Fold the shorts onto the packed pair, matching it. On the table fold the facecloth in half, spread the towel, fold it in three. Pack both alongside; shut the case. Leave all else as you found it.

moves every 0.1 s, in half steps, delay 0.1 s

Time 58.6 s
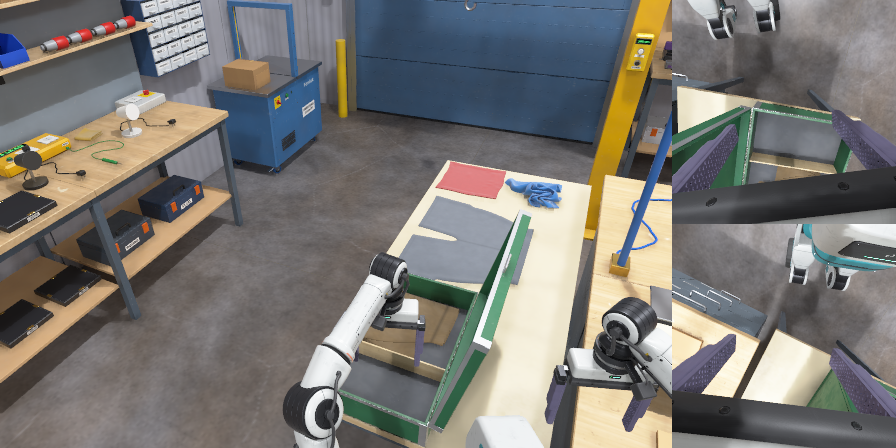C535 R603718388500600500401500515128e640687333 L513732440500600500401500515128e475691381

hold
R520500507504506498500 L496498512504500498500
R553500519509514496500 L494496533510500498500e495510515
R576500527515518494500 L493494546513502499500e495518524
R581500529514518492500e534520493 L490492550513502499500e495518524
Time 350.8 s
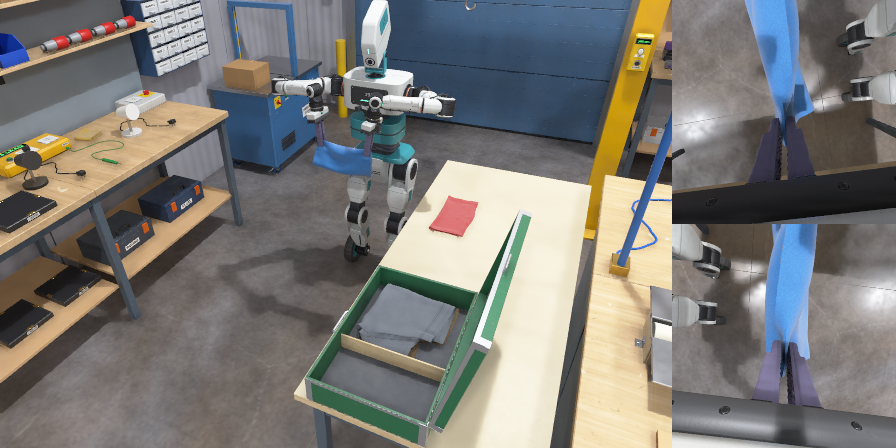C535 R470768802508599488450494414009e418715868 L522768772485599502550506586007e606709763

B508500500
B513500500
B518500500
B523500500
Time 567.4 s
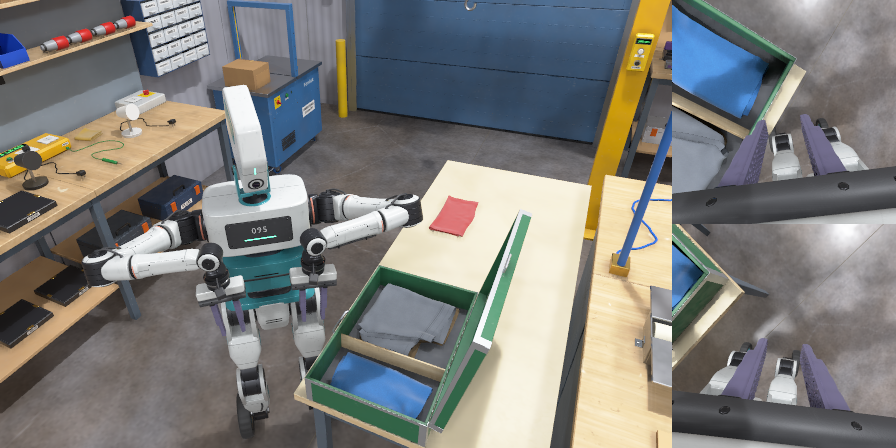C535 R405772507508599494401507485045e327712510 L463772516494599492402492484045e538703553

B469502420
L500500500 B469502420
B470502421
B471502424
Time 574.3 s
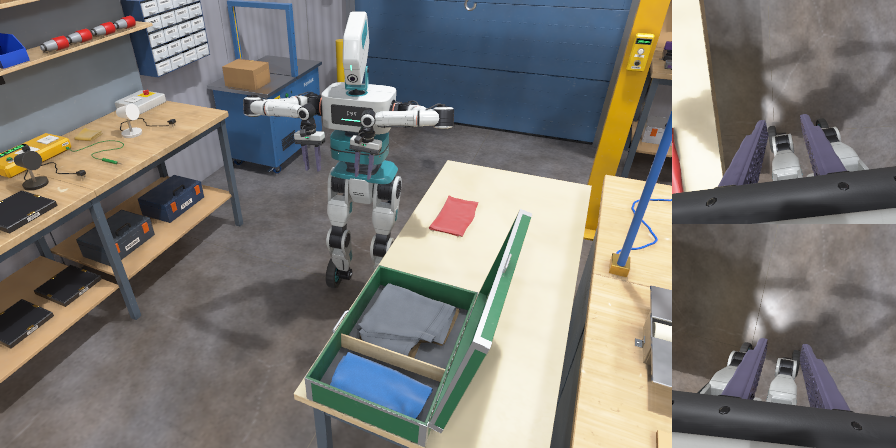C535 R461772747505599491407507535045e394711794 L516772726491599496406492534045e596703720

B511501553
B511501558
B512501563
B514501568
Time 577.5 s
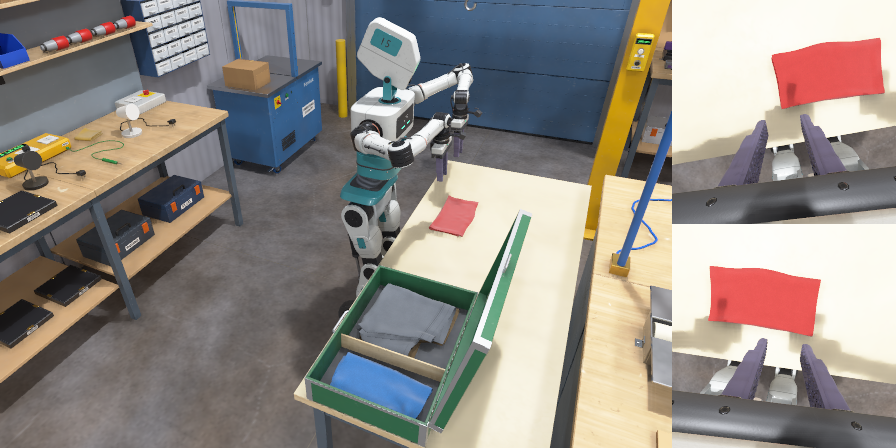C535 R600772719509600503453507412045e547711659 L628772771502599490453492412045e645703851

hold
R497530497 L496532495
R494562492501500502500 L492562490
R493574488 L490574487501500502500
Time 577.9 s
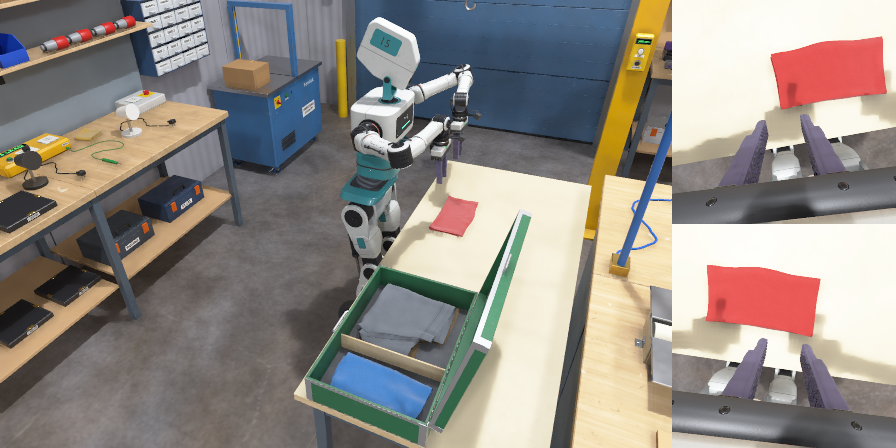C535 R600777719509600503453507412045e546713658 L628777770502599490453492412045e645704850

R493572488 L493572488
R492572490 L491572489
R492572490501500502500 L491572489500502500500
R492572490 L491574489501500502500e508530473
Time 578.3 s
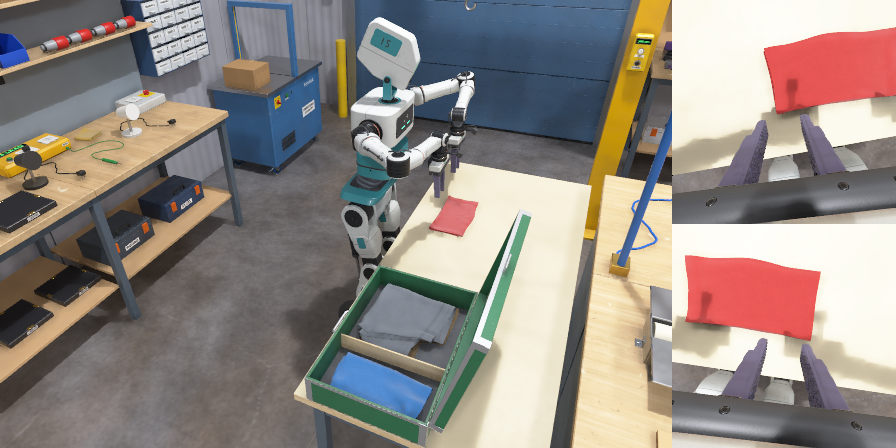C535 R598793716508600504453507412045e544721656 L626793768501600491453493412045e648712845

R493572488 L491574489501500502500e507532469
R493572488 L491572489e506534474
R492572490500498500500 L491572489
R492572490501498502500e496526500 L491572489500500500500
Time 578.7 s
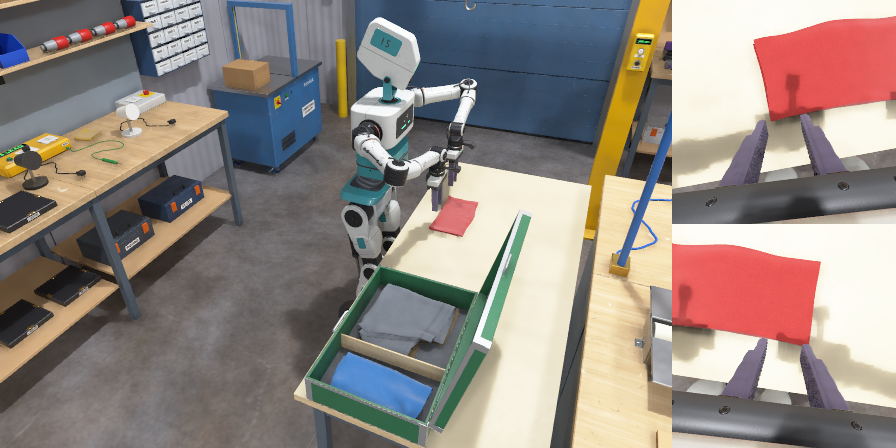C535 R596809714507600504453507412045e542729655 L624809765500600492453493412045e650719838

R494566490 L492566490
R495540493 L495540493500500500500
R499514498 L499514498
R500500500
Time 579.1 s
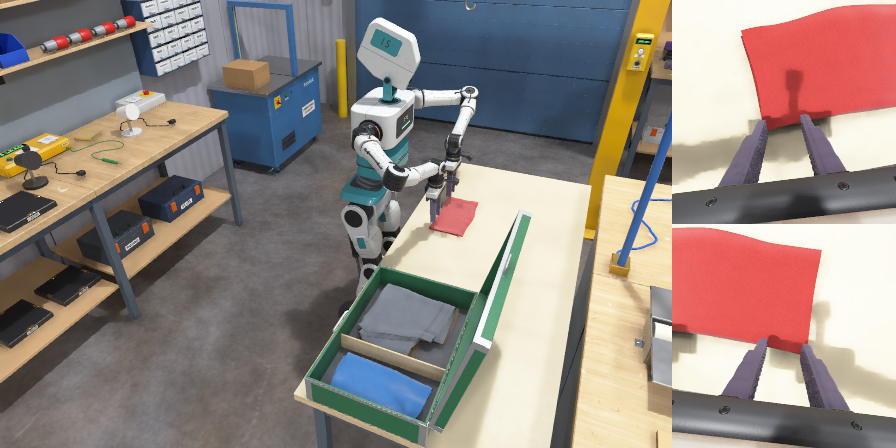C535 R595820712506600505453507412045e542734655 L622820763500600492453493412045e650727833

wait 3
L500498500
R502498499
L502498499
hold
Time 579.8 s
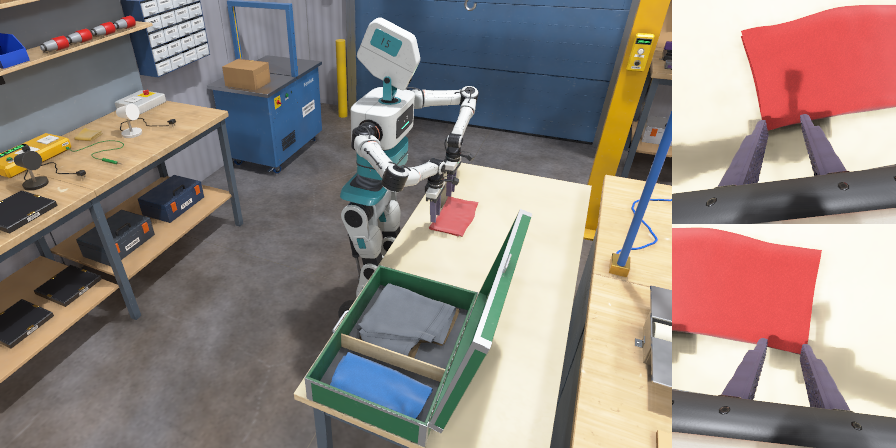C535 R595820712506600504453507412045e541734655 L622820763500600492453493412045e650727833

hold
hold
R498518501 L497518499
R498534501 L496534500
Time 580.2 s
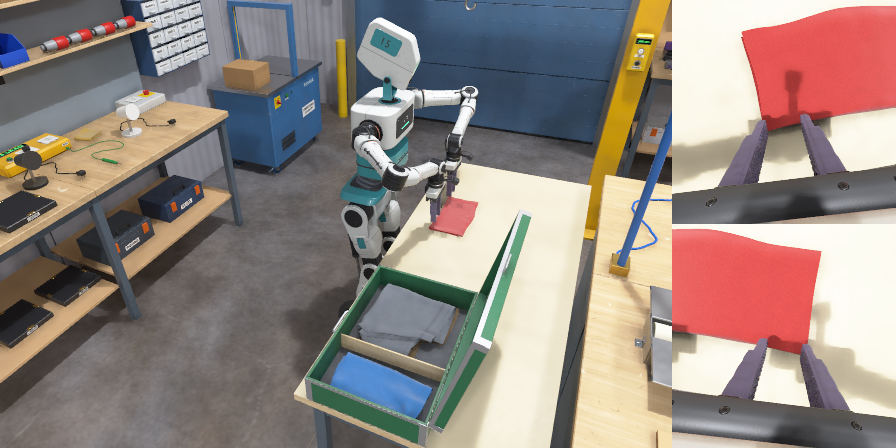C535 R595820712507600504453507412045e541734655 L623820763500600492453493412045e650726833

R498540501 L496540500501500502500
R498538501 L497536499
R498524501 L500524500
hold
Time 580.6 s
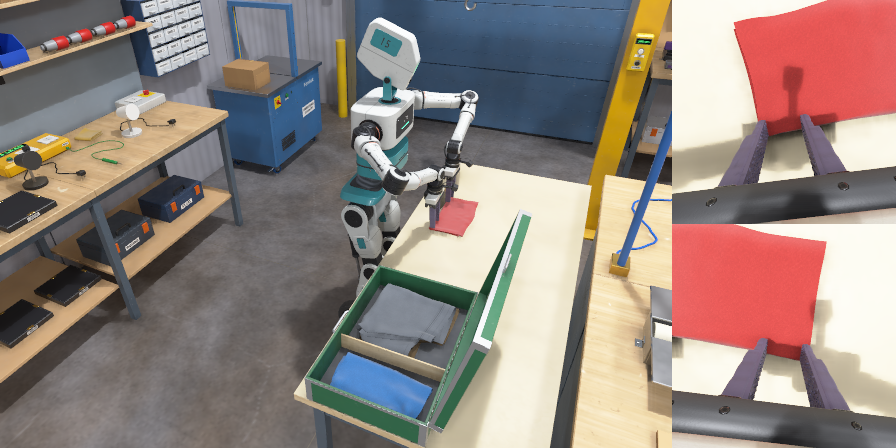C535 R595828712506600504453507412045e542738656 L622828763499600493453493412045e650731832

R499502498500500500497 L500500500498500501497
L500500500500500500496
L500500500500500500508
R497502499500500500508
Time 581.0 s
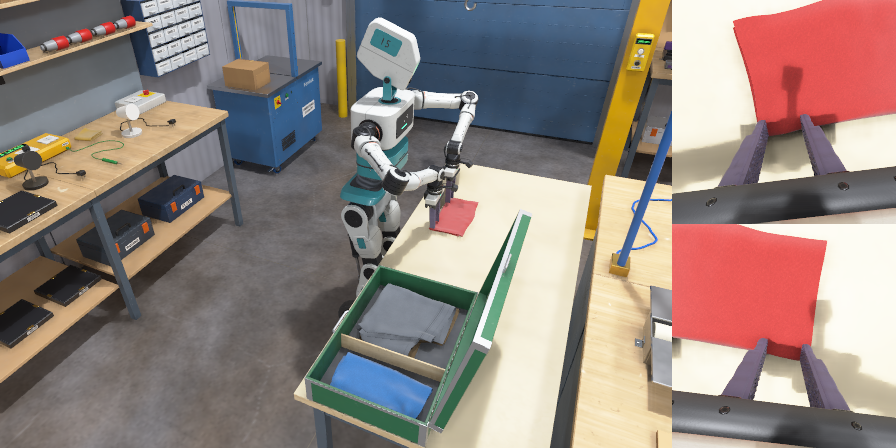C535 R595828712506600504453507412044e542739656 L622829763499600492453493412045e650732832

hold
L500500500500500500503
hold
R500502500
hold
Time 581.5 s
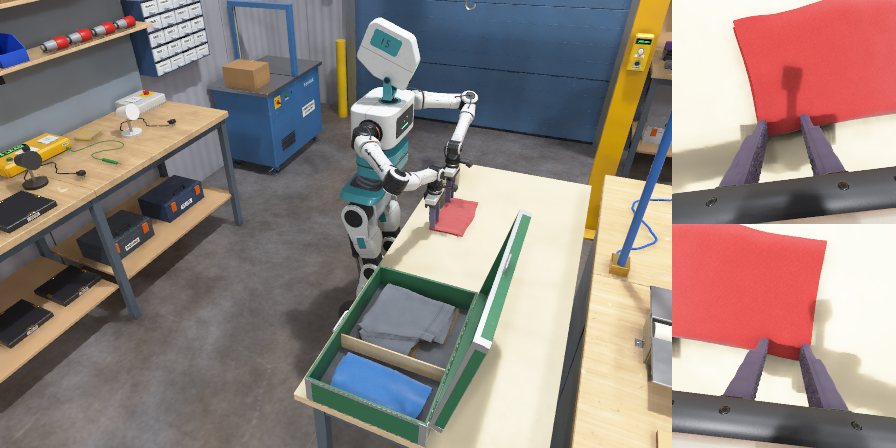C535 R595828712506600504454507412043e542739656 L622829763499600492453492412044e650732832

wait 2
R499504498 L500502500
L500504500
R499506498 L500506500
L499508498
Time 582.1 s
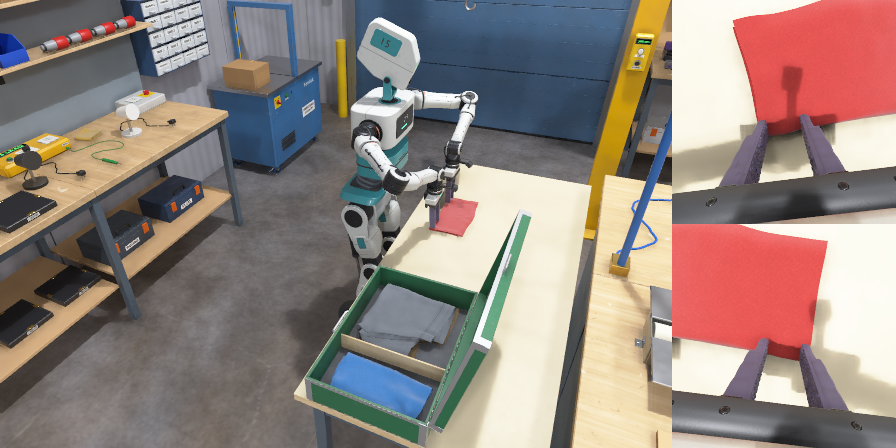C535 R595828712506600504454507412043e542739656 L622829763499600492453492412044e650732832

L499508498
R497506499 L500508500
hold
R499506498
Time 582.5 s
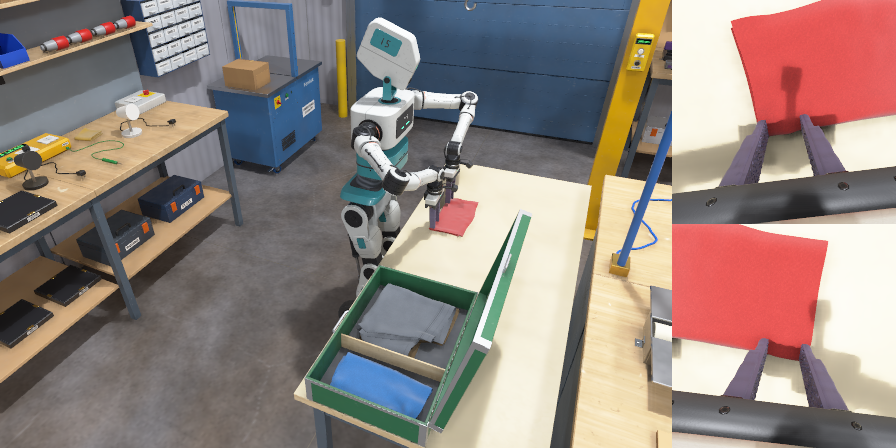C535 R595829712506600504454507412043e542739656 L622829763499600491453492412044e650733832

R501504497
R500504500
R500506500
R500506500
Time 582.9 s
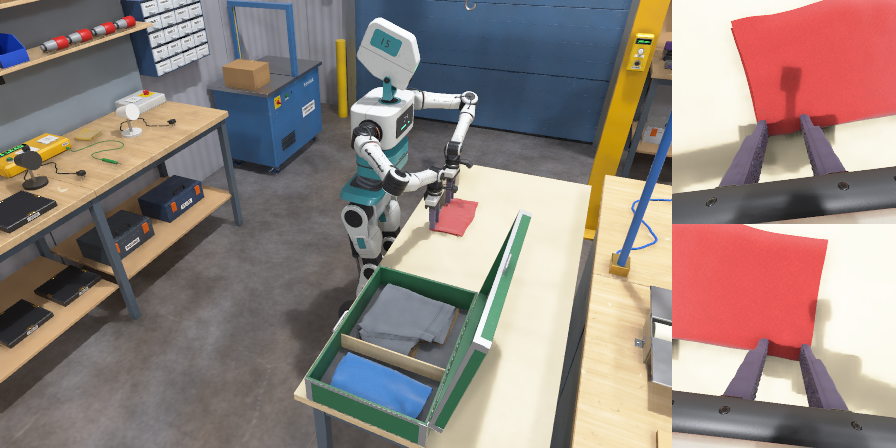C535 R595830712506600504453507412043e542740656 L622829763499600491453492412044e650733832

R500506500
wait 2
R500504500500500500493 L499508503502500499492
hold
R501506502500500500490 L498508501502502499490
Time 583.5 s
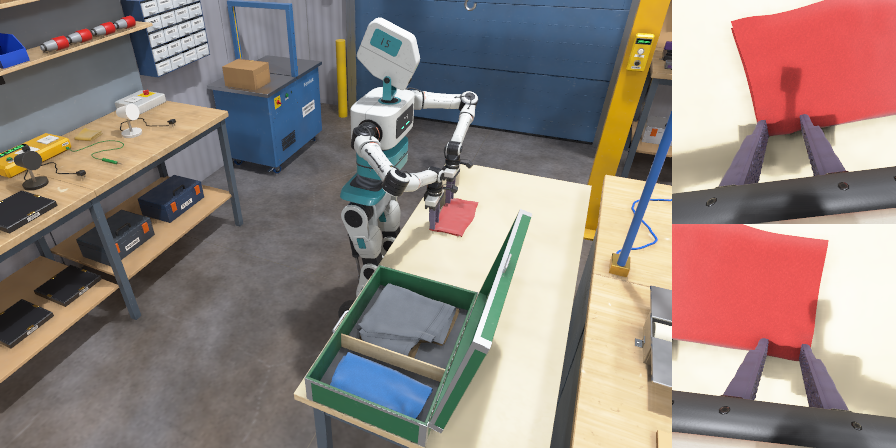C535 R595830712507600504453507412043e542740656 L622829762499600491453492412044e650733832

R502506504 L497506499
R502504506503500501493 L497506497503500501490
R502504506
R502506506502500499496 L497504497500500500497
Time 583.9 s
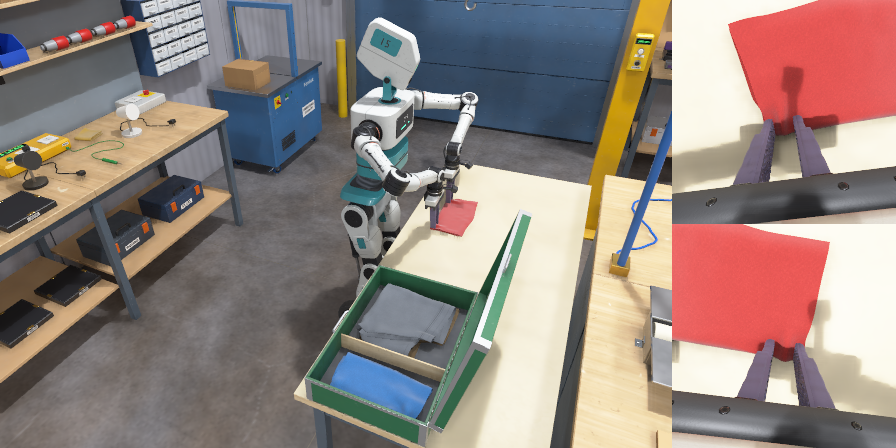C535 R595830713506600504453507412027e543740657 L622830762500600492453493412026e650733831

R502504506 L496506495
R502504506500500500494 L496506495498500501495
R503506507 L498504494
R503504507500500500496 L498504494501500502494
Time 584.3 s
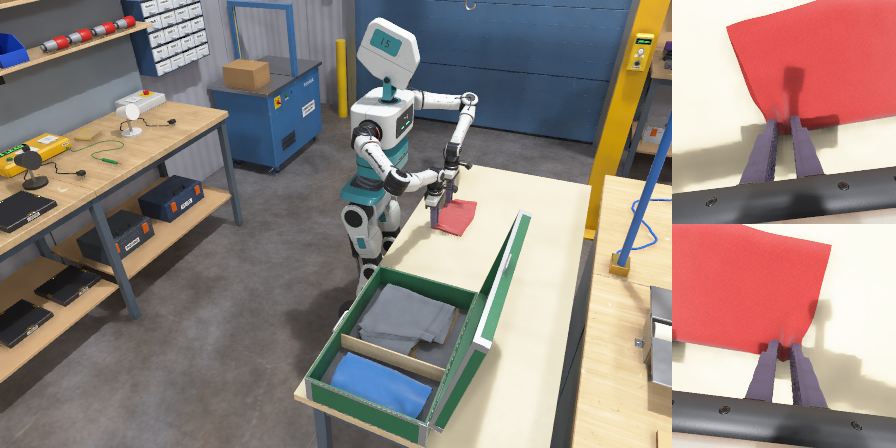C535 R596830713507600504453507412017e544740657 L621830762500600492453493412018e650733830

R502504506
R502504506503500501495 L498506494500500500496
R502504506 L496504495
R502504506502500499495 L496504495498500501495
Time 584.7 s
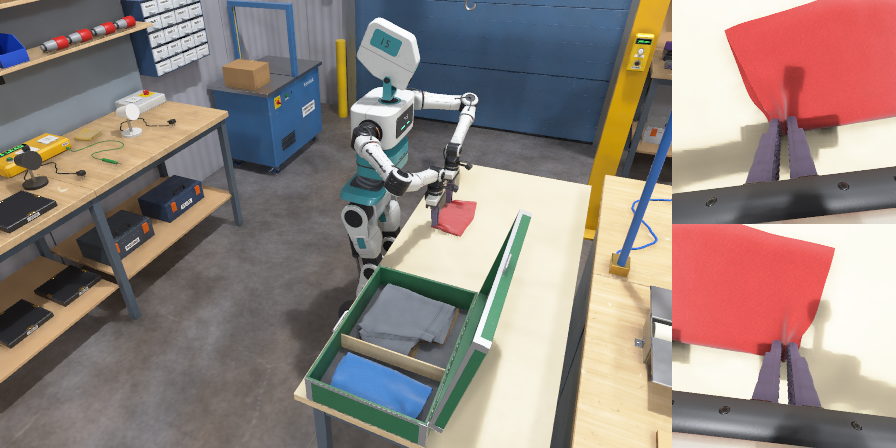C535 R596830714506600504453507412009e545741657 L621830761500600493453493412010e650733829

R502506506500500500495 L496506495499500503495
R502504504 L496506495
R502504506 L496504495
L496504495500500500500
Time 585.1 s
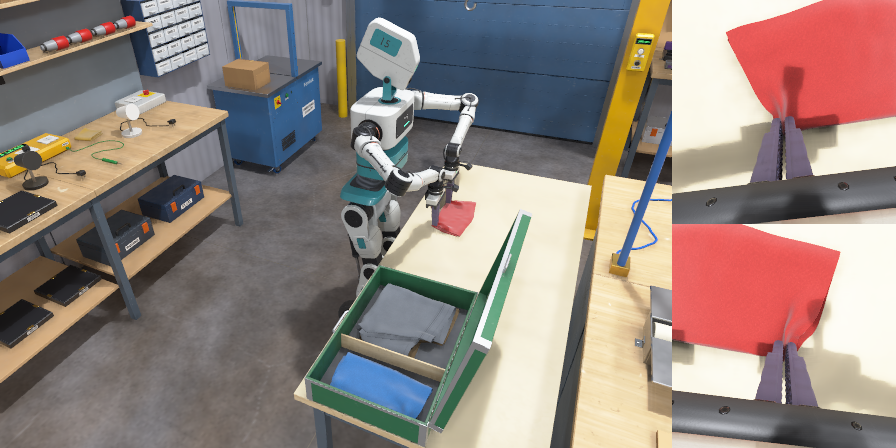C535 R597830715506600504453506412005e546741658 L620830760499600492453493412005e650734828

L497506497500500500490
hold
hold
R502492504504498505500 L501492497502500506500
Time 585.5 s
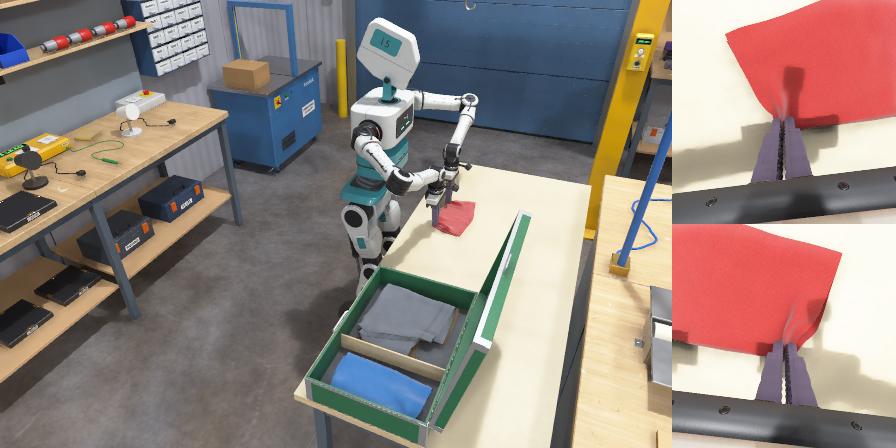C535 R597830715506600504453506412005e546741658 L620830759500600492453493412004e649734827

R503478501508498508500 L503478497504500509500
R504468498508500510500 L505472496505500511500
R504466498508500510500 L504470498506500510500
R507470497506498508500 L507472497506500508500
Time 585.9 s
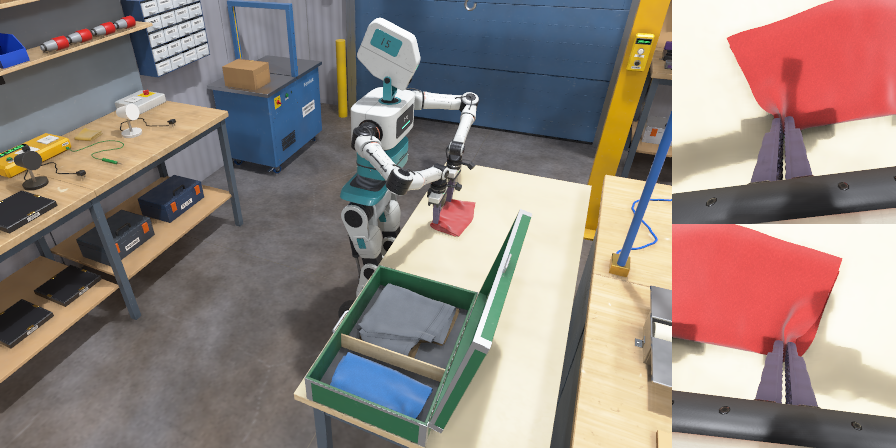C535 R597826715502600508453508412005e546739658 L621826759494600495453492412004e650732828

R513474495504498509500 L510474494503500507500
R514476497504498509500 L513474495503500507500
R513474495505500507500 L515474494505500507500
R512474493505500507500 L515476494505500507500
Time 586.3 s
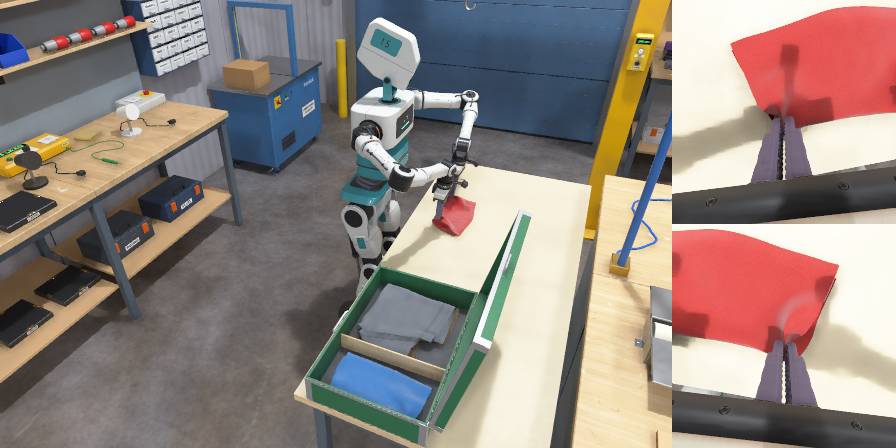C535 R599821714495599511454508412005e548736658 L622821758489599497453492412004e650730828

R512476493503500507500 L513476495503502507500
R513476495503500507500 L513476495503502507500
R514476497505500507500 L513476495505500507500
R513476495505498507500 L512476493505500507500
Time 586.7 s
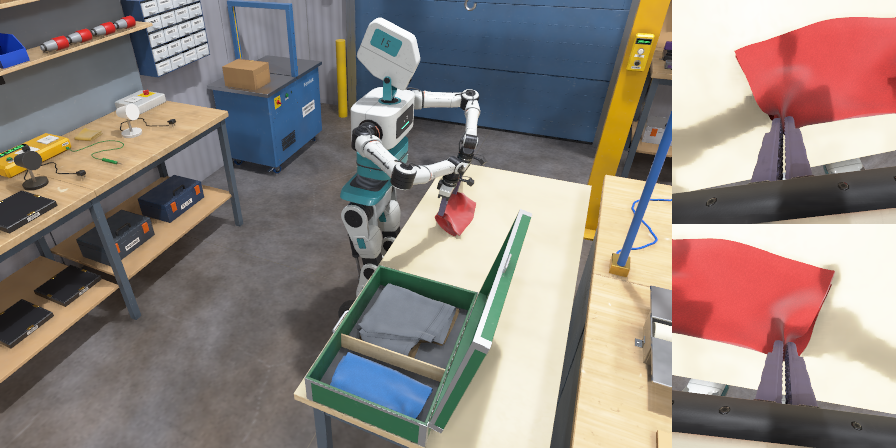C535 R602815713489598514453508412005e550734659 L626815757483598501453492412004e650728828

R514476492503498507500 L513476495503500507500
R515476494503500507500 L515476494503500507500
R517476493503500507500 L517476493505500507500
R518478492505500507500 L518478492505500507500
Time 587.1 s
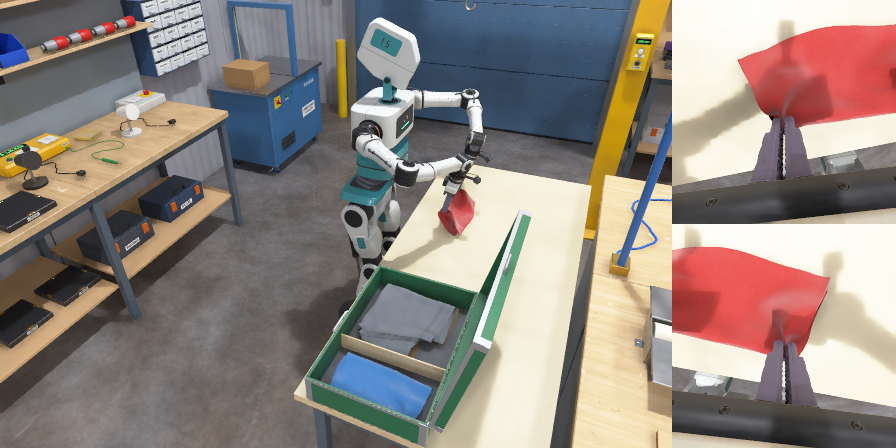C535 R605809712484597517453508412005e553733660 L629809755477597503453492412004e650727826

R518478492505500507500 L518478492503500507500
R517478493502500506500 L518478492502500506500
R517478493502498506500 L517478493504500505500
R516478491503498507500 L517478493505502507500
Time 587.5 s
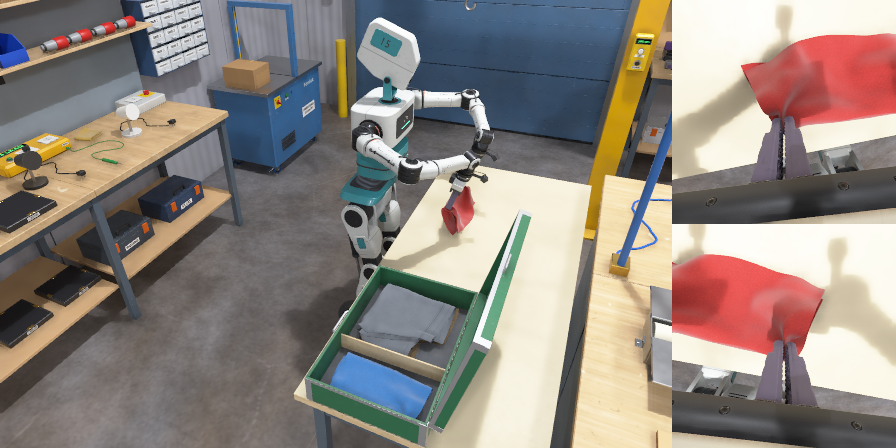C535 R609804710479596520453508412005e557731662 L633804754472596506453492412004e649726823

R518478492505500507500 L518478492505502507500
R518478492503500507500 L518478492503500507500
R517478493503500507500 L517478493502500506500
R518478492502500506500 L517478493504500505500
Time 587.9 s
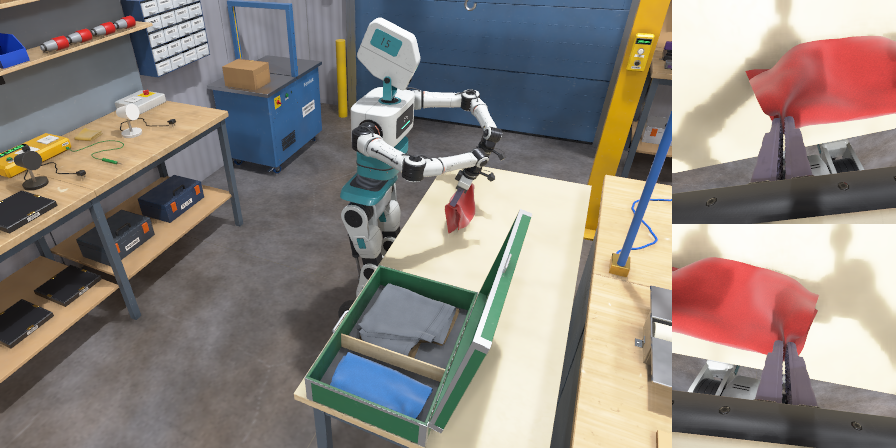C535 R613799708474594522453508412005e561730665 L636799752467594509453492412004e649725819

R517478493504500505500 L517478493505500507500
R513476495504498505500 L514476497502500506500
R509472501502498506500 L509474501502500504500
R508470503502500504500 L508470503503500503500
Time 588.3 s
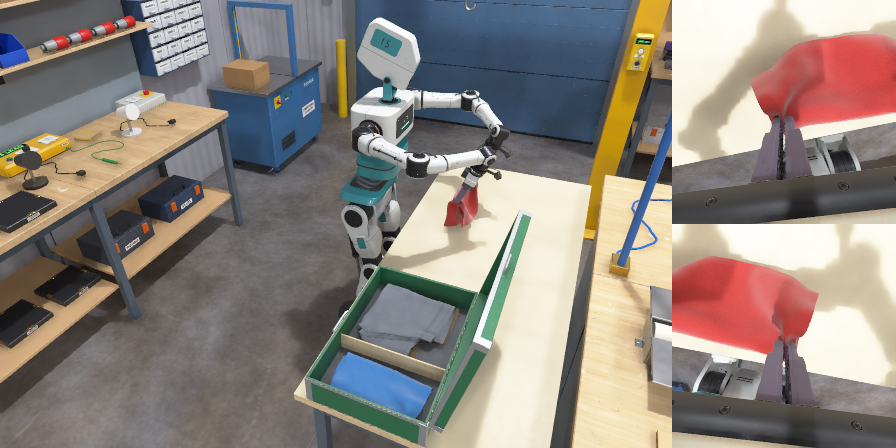C535 R616794707470592525453508412005e565728668 L640794751463592512453492412004e648724816

R508472503502500504500 L507470501504500505500
R507472501502500504500 L507472501
R507472501502500504500 L508474503502500504500
R508472503502500506500 L508472503502500506500
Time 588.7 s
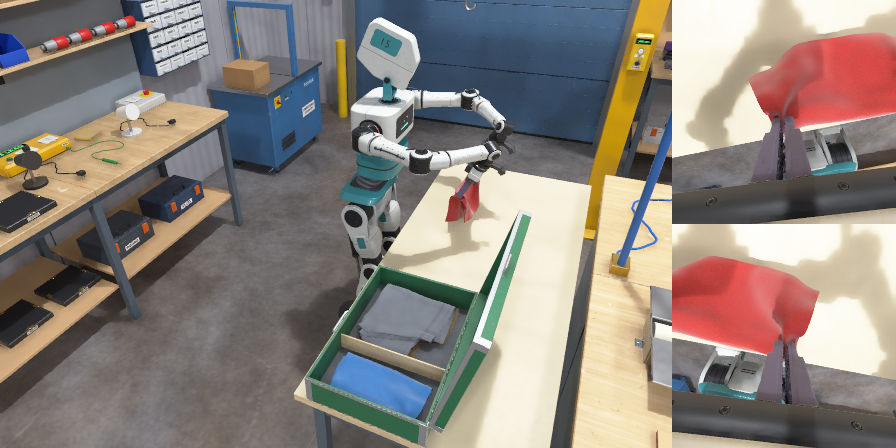C535 R618788707467591526453508412005e568726671 L641788751461591513453493412004e647722814

R508472503 L508472503
R502470506 L502470506
R495470509e500480500 L497468508
R493468509e497472499 L494468511
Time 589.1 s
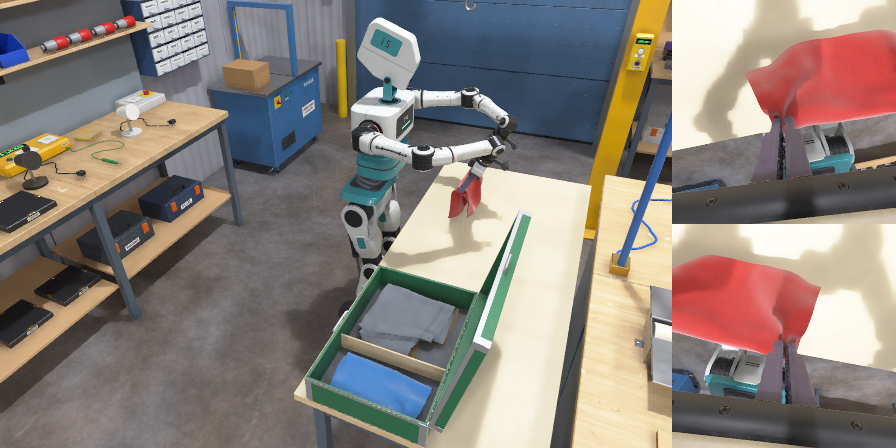C535 R619782708464590526453507412005e570723673 L643782752458590514453492412004e647720814

R493470509503500501500e496464502 L494470511
R495470509e496472502 L494472511501500502500
R496468510 L494470511
R494468511 L496468510
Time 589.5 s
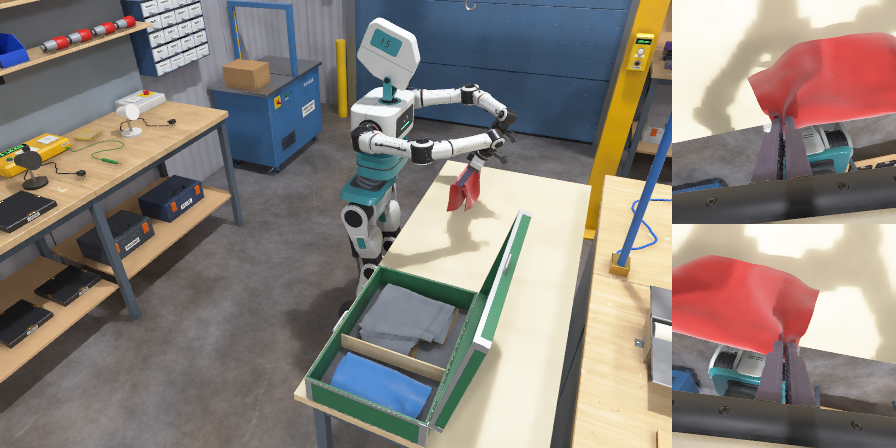C535 R618775710464589527453508412005e569717673 L641775754458590514453492412004e647716816

R494470511e497476503 L496470510
R495470509e495468504 L494468511
R494468511e498470505 L494468511
R494468511e497480503 L493470509e497476508
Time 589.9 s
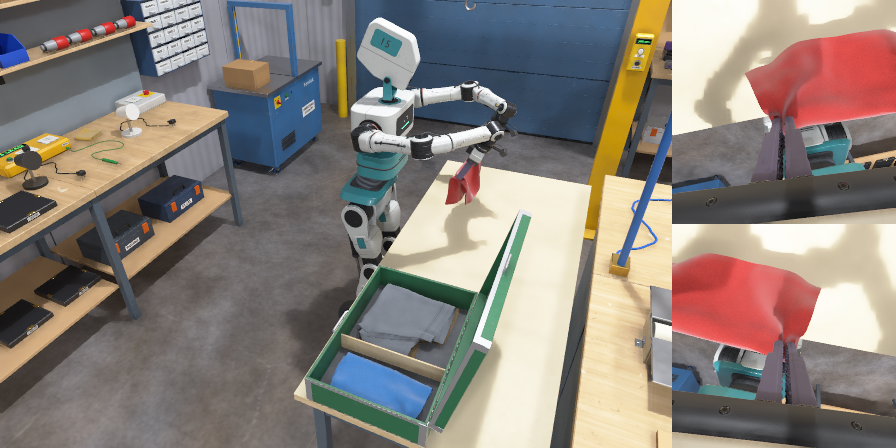C535 R617768712464589527453508412005e569712674 L640768757458590514453492412004e647713819

R495470509 L495470509e494470507
R495470509 L495468509e493466509
R493470509 L496472510e495474509
R496480506e500484504 L497482508
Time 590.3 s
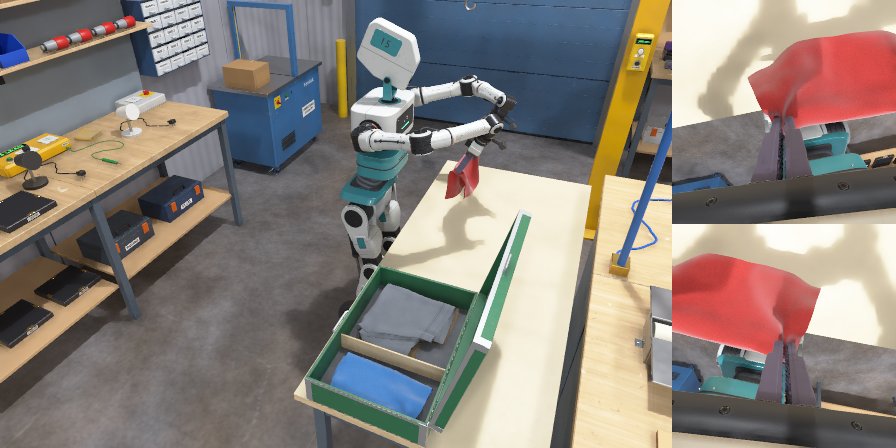C535 R616761714464589527453508412005e568708674 L639761759458590514453492412004e646707821

R499494503e499490503
hold
hold
hold
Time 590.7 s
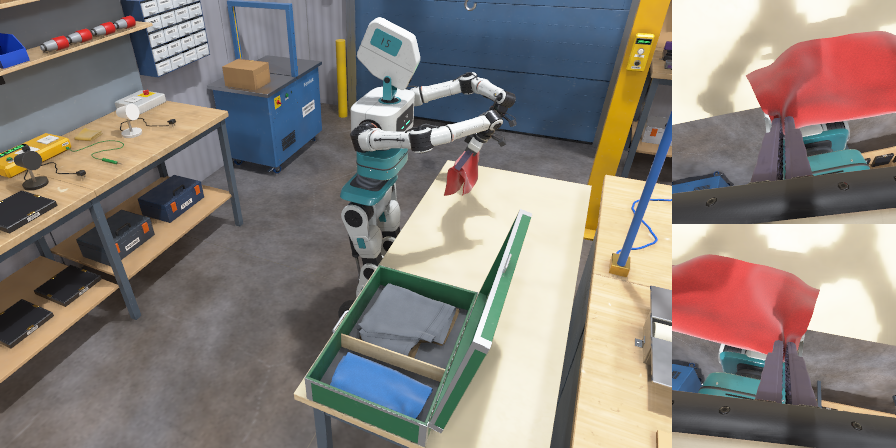C535 R615759715464589527453508412005e568705675 L639759760458590515453492412004e646705822

hold
hold
hold
hold
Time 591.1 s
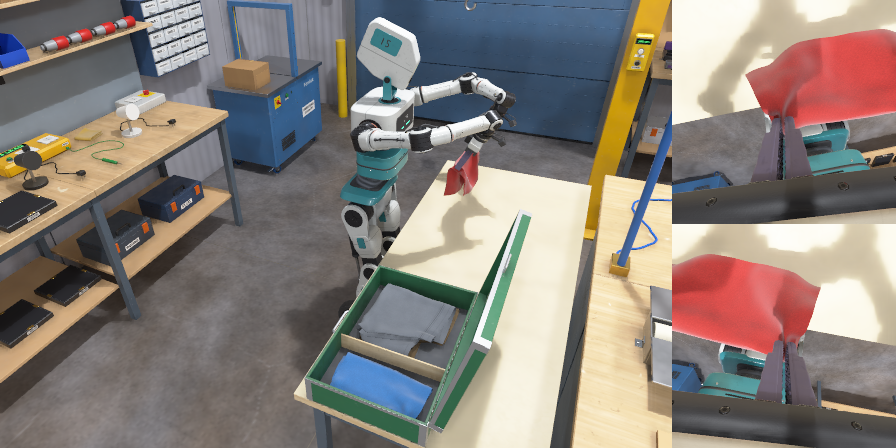C535 R615759715464589527453508412005e568706675 L639759760458590515453492412004e646705822

hold
hold
hold
hold
